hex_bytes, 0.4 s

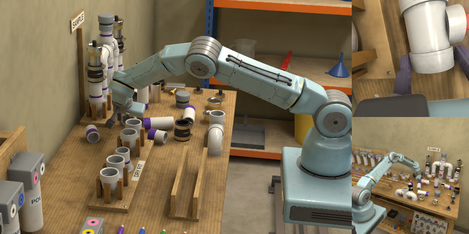R -165 871 1853, -9 85 51, 98 16 -11, 57. Base. Camera 903, 1 42 91, 100 -3 0

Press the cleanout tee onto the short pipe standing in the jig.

7F780B80C800800800349800800800
